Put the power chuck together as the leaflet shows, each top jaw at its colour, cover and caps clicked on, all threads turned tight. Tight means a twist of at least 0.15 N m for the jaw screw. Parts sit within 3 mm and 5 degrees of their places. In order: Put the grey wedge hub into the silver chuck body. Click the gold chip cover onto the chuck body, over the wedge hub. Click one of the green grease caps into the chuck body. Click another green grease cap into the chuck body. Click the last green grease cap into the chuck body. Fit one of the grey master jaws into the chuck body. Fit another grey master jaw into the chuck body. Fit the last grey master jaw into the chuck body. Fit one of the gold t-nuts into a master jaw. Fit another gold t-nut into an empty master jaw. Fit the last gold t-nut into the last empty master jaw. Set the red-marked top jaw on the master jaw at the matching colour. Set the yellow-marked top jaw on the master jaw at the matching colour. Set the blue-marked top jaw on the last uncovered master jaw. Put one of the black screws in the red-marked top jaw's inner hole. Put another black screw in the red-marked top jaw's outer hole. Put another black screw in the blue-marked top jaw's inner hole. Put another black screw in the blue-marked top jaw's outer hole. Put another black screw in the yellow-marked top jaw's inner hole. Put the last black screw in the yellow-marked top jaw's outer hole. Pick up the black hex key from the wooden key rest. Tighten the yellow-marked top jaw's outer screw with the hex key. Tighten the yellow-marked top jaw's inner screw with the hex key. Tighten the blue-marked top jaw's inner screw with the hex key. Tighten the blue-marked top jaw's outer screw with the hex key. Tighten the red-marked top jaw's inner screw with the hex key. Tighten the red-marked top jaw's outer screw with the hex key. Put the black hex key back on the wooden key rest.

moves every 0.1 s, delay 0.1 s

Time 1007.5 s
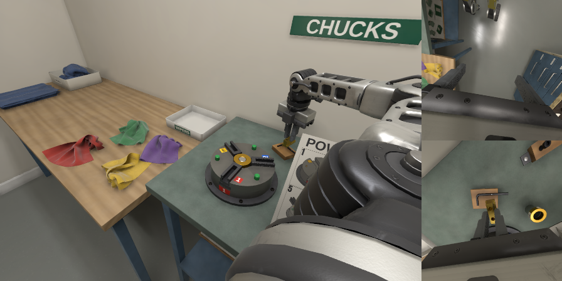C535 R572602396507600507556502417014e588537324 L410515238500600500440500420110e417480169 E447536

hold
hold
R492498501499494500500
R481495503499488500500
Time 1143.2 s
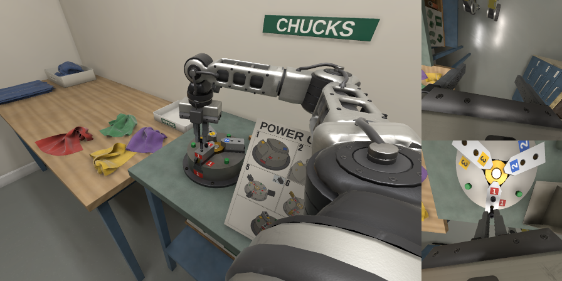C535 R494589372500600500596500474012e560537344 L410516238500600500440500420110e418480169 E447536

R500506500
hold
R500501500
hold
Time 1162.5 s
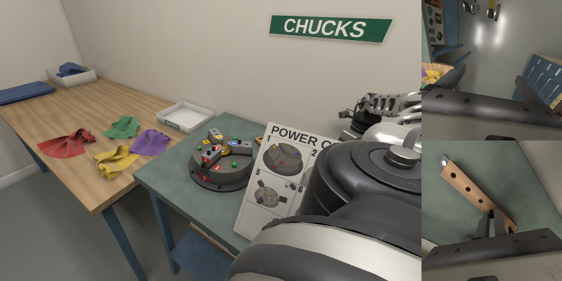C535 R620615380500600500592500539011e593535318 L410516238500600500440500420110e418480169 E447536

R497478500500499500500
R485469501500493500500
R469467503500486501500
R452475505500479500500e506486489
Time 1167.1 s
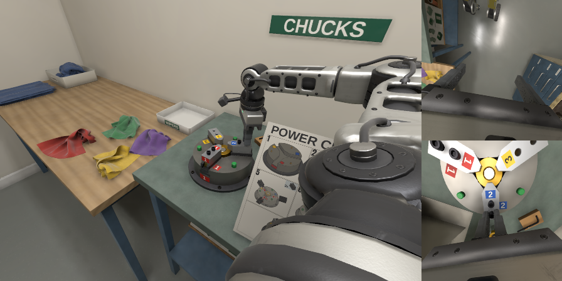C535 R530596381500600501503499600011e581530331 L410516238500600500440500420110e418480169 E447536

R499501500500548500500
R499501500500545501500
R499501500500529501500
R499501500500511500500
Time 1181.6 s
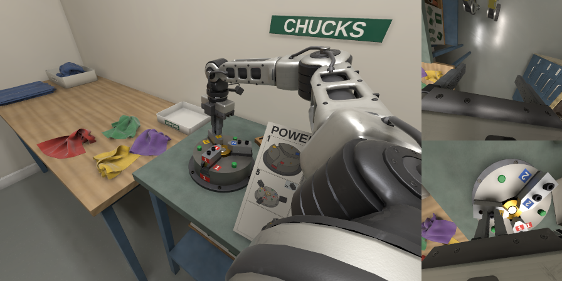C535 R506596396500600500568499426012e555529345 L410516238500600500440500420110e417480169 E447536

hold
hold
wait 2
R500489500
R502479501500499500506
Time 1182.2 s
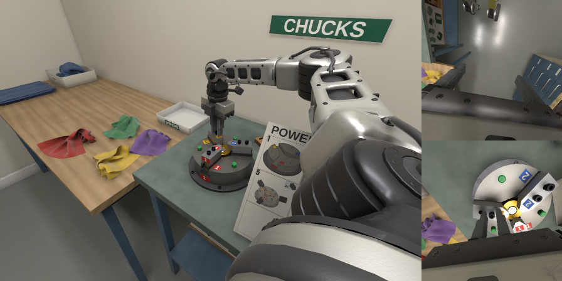C535 R506596396500600500568499427020e555529345 L410516238500600500440500420110e417480169 E447536

R515481503500492500500
R531493506500483500508
R547507508500473501500
R556517510500467500503
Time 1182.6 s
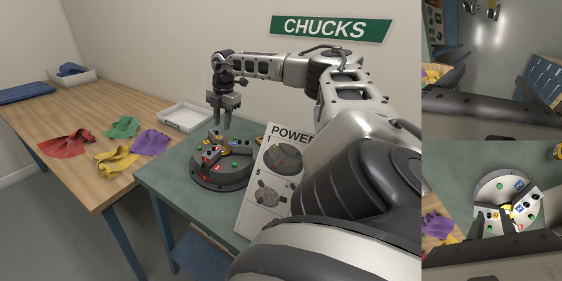C535 R515590398500600500580500440034e563530343 L410516238500600500440500420110e418480169 E447536

R558522509500467500500
R553521508500469500500
R540517505500476500500
R526511503500484499500
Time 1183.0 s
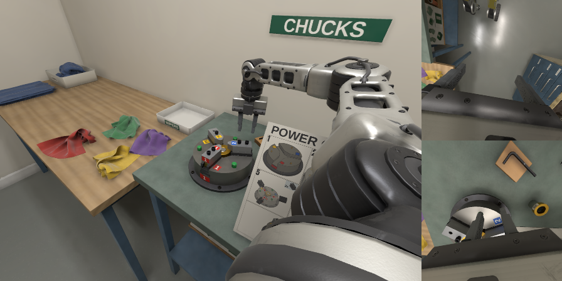C535 R536598401499600499597500477037e570533339 L410516238500600500440500420110e417480169 E447536

R512505502
R503501501500498500500
hold
R500500500
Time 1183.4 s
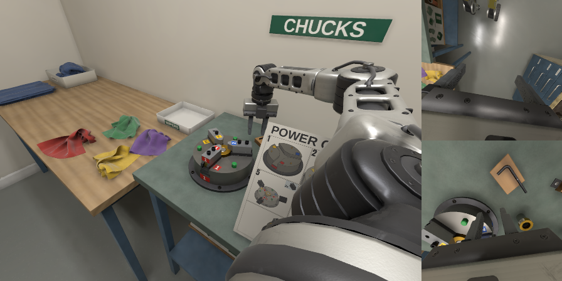C535 R543601402500600499600500492037e572534338 L410516238500600500440500420110e417480169 E447536

B499500500
B491500502
B477500504
B461500507
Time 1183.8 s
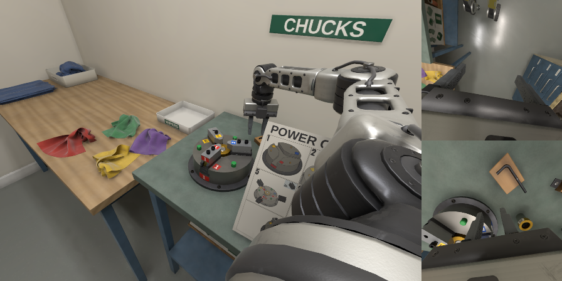C535 R543601402500600499600500492037e572534338 L410516238500600500440500420110e417480169 E447536

B450500509
B445499510
B447499510
B456500508
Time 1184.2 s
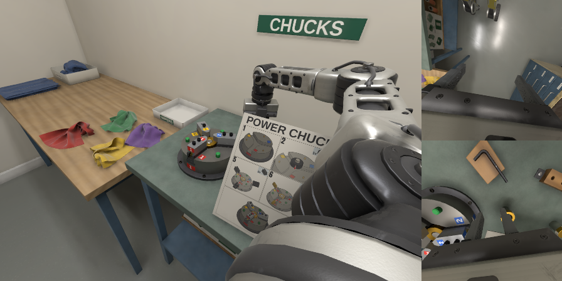C535 R543601402500600499600500492037e570534340 L410516238500600500440500420110e415480171 E447536

B469500506
B485500503
B491500500
B482500496
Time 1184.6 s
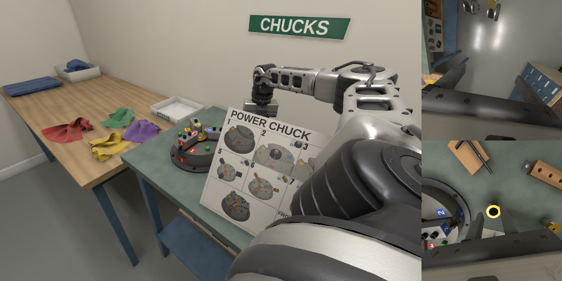C535 R543601402500600499600500492037e572534338 L410516238500600500440500420110e418480169 E447536

B466500493
B452500492
B445500491
B445501491
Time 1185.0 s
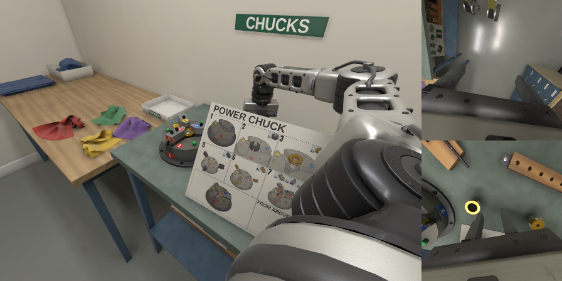C535 R543601402500600499600500492037e569534340 L410516238500600500440500420110e415480171 E447536

B452501492
B465500495
B482500497
hold
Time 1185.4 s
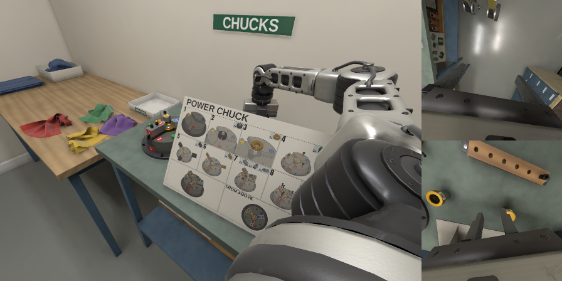C535 R542601403499600500600501492037e570534339 L410515238500600500440500420110e416480170 E447536

hold
hold
hold
hold
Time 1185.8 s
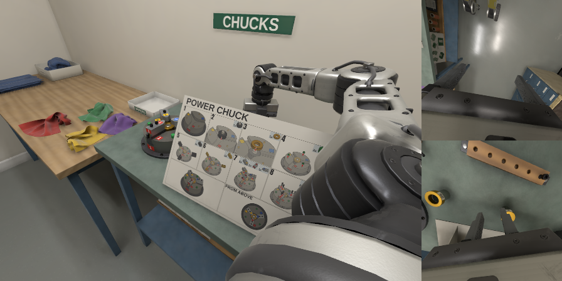C535 R543601402500600499600500492037e572534338 L410516238500600500440500420110e418480169 E447536

hold
R501500500500499500500
R508502502500495500500
R517504504500490500500
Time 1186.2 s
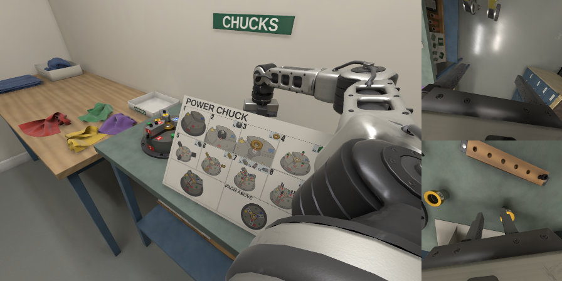C535 R543601402500600499600500493037e572534338 L410516238500600500440500420110e417480169 E447536

R528507506500483500500
R537510508500478500500
R545512510500473500500
R549512510501470500500
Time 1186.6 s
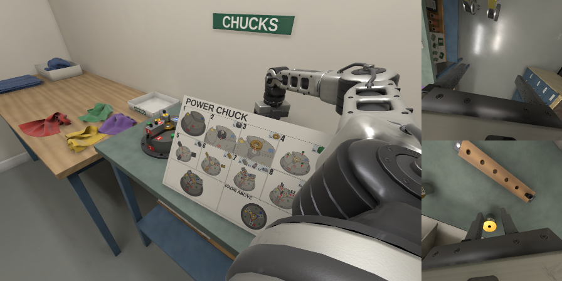C535 R556604406500600499598500520037e573535337 L410516238500600500440500420110e417480169 E447536

R546511509501472500500
R539509507500476500500
R528507506500482499500
R518505504501488499500
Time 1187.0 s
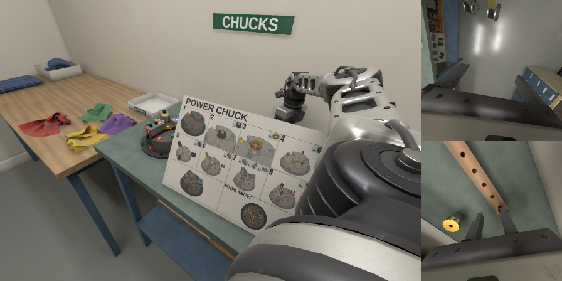C535 R575609409500600499584501555037e569536339 L410516238500600500440500420110e417480169 E447536

R509503502501494500500
hold
R500500500500499500500
hold
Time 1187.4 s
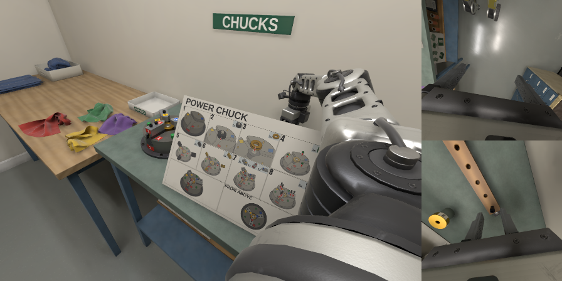C535 R578610410500600500579500561037e567537341 L410516238500600500440500420110e417480169 E447536

hold
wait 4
R500501501
hold
hold
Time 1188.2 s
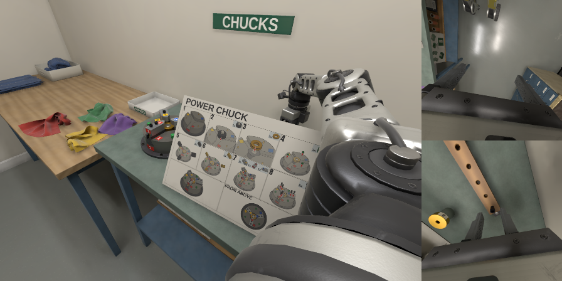C535 R578610410500600500579500562037e566537341 L410516238500600500440500420110e417480169 E447536

hold
R500506500500500500488
R500511501
R501514501
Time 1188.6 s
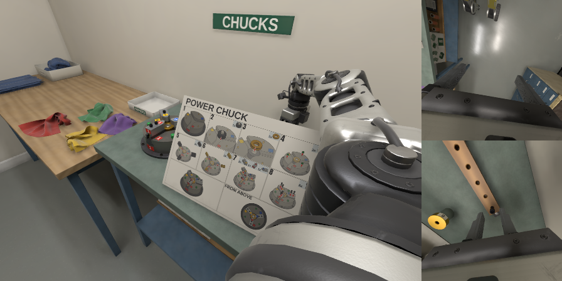C535 R578611410500600500579500561025e565538341 L410516238500600500440500420110e417480169 E447536

R501512501
R500507500
hold
hold
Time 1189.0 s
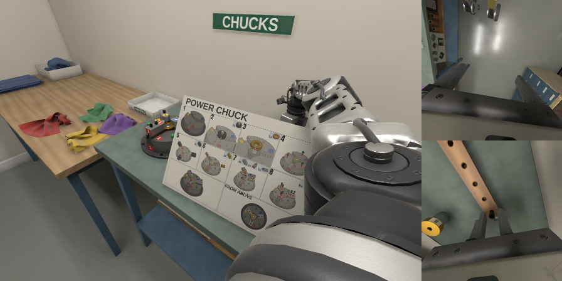C535 R578616410500600500579500562025e562542343 L410516238500600500440500420110e417480169 E447536

R501500500500500500475
hold
hold
hold
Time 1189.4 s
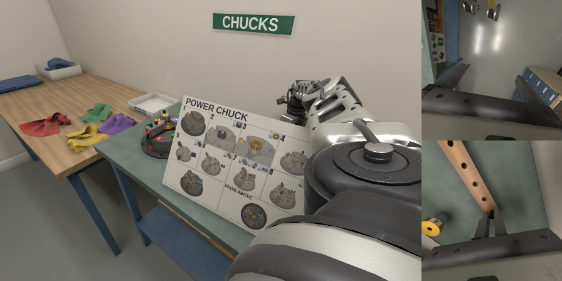C535 R578616410500600500579500562012e562542343 L410516238500600500440500420110e417480169 E447536

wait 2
R500491500
R499481500
R492472499
R481469499
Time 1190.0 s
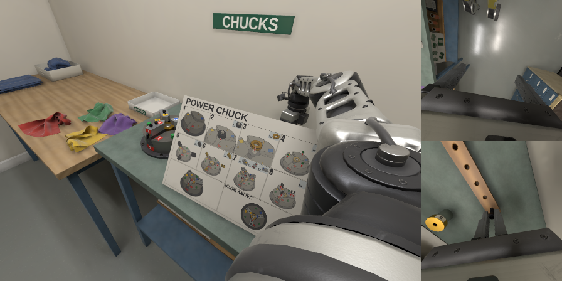C535 R578610410500600500579500562012e564539342 L410516238500600500440500420110e417480169 E447536

R465478500500499500500
R451490500500498500500
R444493499500498500500
R444490498500498500500
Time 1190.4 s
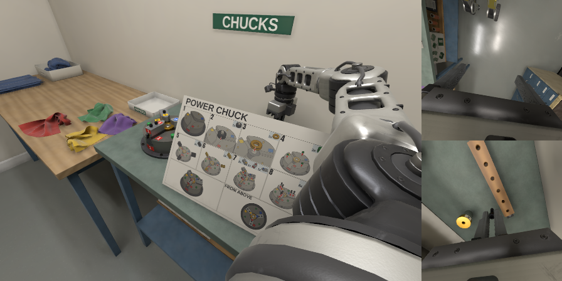C535 R561603410500600500578500563012e570535339 L410516238500600500440500420110e417480169 E447536

R449488497500498500500
R456490496500498500500
R467493497
R479496498499499500500
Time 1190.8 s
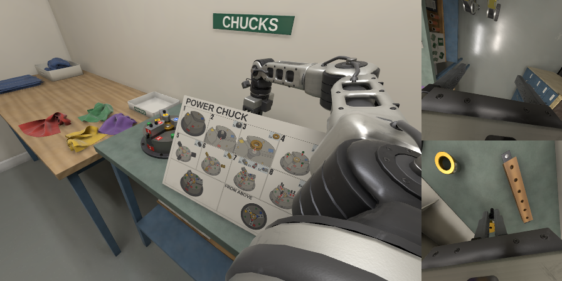C535 R541598408500600501576499565012e566533341 L410516238500600500440500420110e418480169 E447536

R490498500
hold
hold
hold
B505500500
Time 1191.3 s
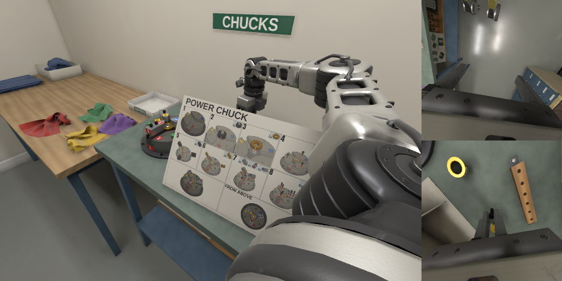C535 R537597408500600500576500566012e563532342 L410516238500600500440500420110e417480169 E447536

B517500499
B532500498
B545500497
R498501501 B551500496
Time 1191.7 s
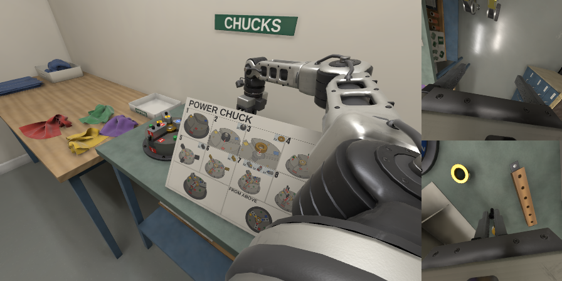C535 R537597409500600500576500566012e563533343 L410515238500600500440500420110e417480169 E447536

B550500496
B542500497
B528500498
B512500499
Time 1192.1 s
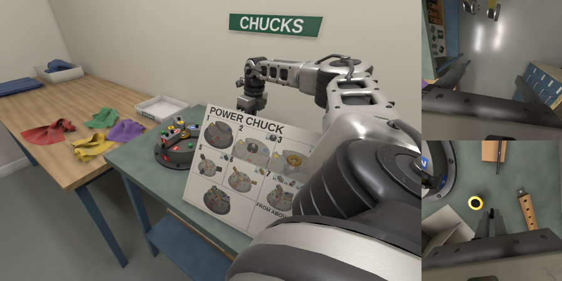C535 R537597408501600500576500566012e564532342 L410516238500600500440500420110e418480169 E447536

R502499499501500501500 B510500501
B523500502
R498500501 B540500503
B550500503
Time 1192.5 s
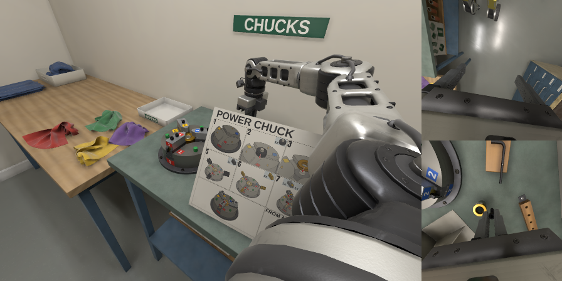C535 R536597409499600501575500566012e561533344 L410515238499600500440500420110e414480171 E447536

B552500504
B547500503
B535500502
B519500501
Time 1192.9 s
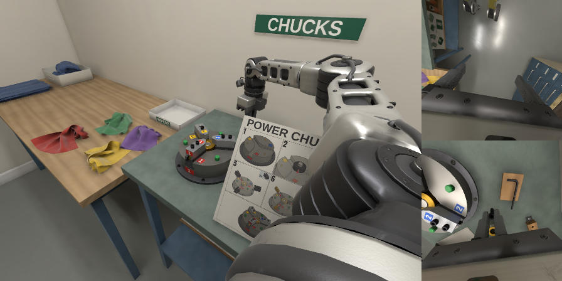C535 R537597408500600500576500566012e564532342 L410516238500600500440500420110e418480169 E447536

hold
hold
hold
hold
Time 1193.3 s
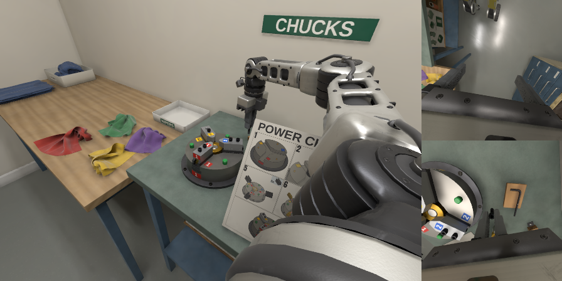C535 R537597408500600500576500566012e564533342 L410516238500600500440500420110e417480169 E447536

hold
hold
hold
hold
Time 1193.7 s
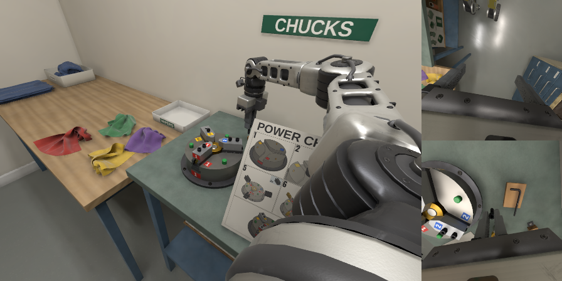C535 R537597408500600500576500566012e564533342 L410516238500600500440500420110e417480169 E447536

R499500500
R492497500
R483492500500499500500
R470487499
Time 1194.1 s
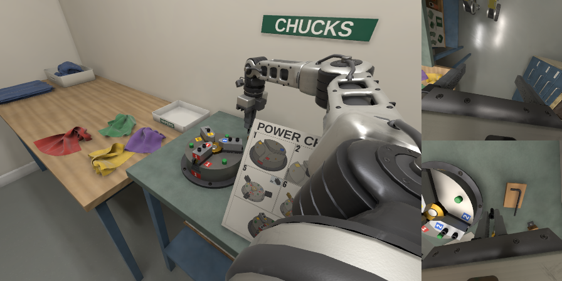C535 R536597408500600500576500565012e563532342 L410516238500600500440500420110e417480169 E447536

R460483498500498500500
R453481498
R450479498500498500500
R448478497500498500500
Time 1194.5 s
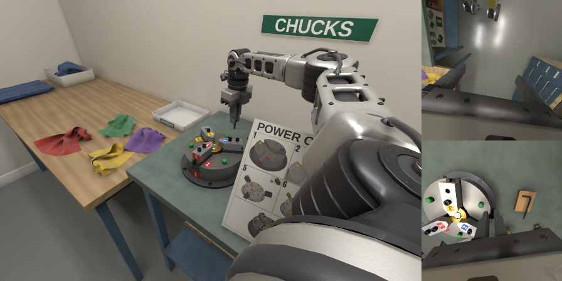C535 R520590408500600501574500567012e556530345 L410516238500600500440500420110e417480169 E447536

R450480496500498500500
R459491497500498500500
R471504498
R486513499
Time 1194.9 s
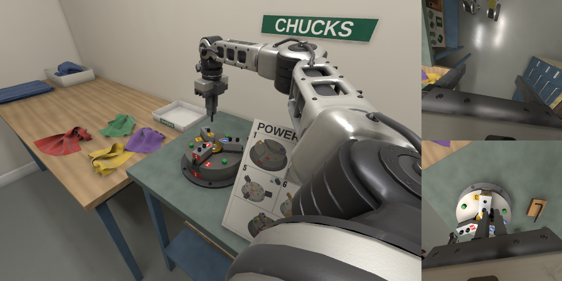C535 R499583406500600500572500570012e542527348 L410516238500600500440500420110e418480169 E447536

R496515499
R500510500
hold
hold
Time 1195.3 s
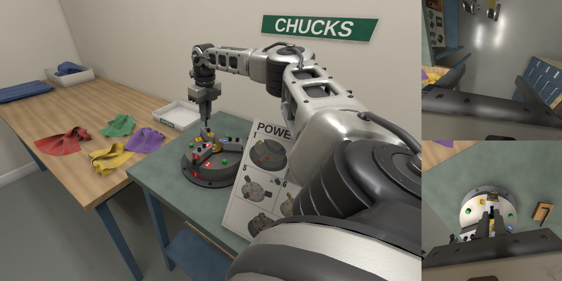C535 R496588406500600500572500570012e539528348 L410516238500600500440500420110e417480169 E447536

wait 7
R501500500
hold
hold
hold
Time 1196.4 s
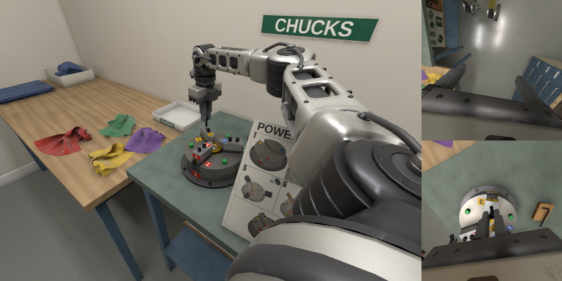C535 R496588406500600501572500570012e539528348 L410516238500600500440500420110e417480169 E447536

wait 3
R500502500
R499505501
R499507501
R500506501
R500504500
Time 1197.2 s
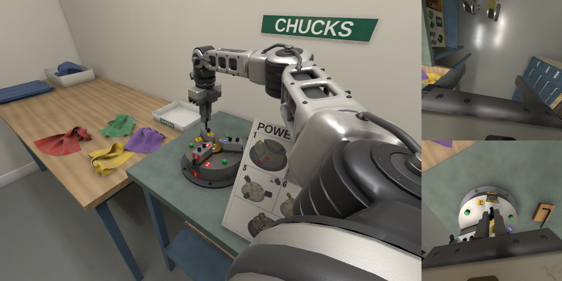C535 R496590406500600500572500570012e539529348 L410516238500600500440500420110e417480169 E447536

hold
R500500500
hold
R500501500
R500507500
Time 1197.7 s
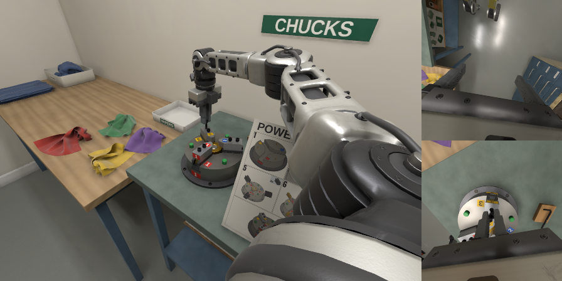C535 R496591406500600501572500570012e539529348 L410516238500600500440500420110e417480169 E447536

R500513500
R500514500
R499511500
R499506499
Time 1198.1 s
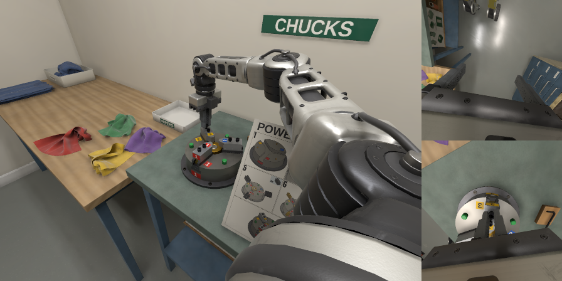C535 R496595406500600500572500570012e538531348 L410516238500600500440500420110e417480169 E447536

hold
hold
R501501500500520500500e498497501
R501501500500540500500
